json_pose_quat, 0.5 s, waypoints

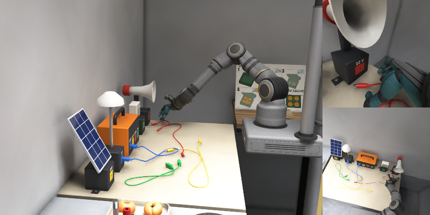R 588 -188 38, 58 13 -81, 24 -97 2, 36, tips 13 6 94, 12 73 95, 5 37 62. Base. Camera 322 1693 579, 13 -96 -25, -99 -14 1
{"arm": {"position": [0.588, -0.188, 0.038], "rotation": [0.028, -0.943, -0.119, -0.308], "gripper": 0.036, "thumb": [0.013, 0.006, 0.094], "index": [0.012, 0.073, 0.095], "middle": [0.005, 0.037, 0.062]}, "base": [0.000, 0.000, 0.000]}

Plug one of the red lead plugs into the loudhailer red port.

{"arm": {"position": [0.592, -0.197, 0.036], "rotation": [0.072, -0.918, -0.206, -0.330], "gripper": 0.015, "thumb": [0.014, 0.021, 0.091], "index": [0.014, 0.057, 0.092]}, "base": [0.000, 0.000, 0.001]}
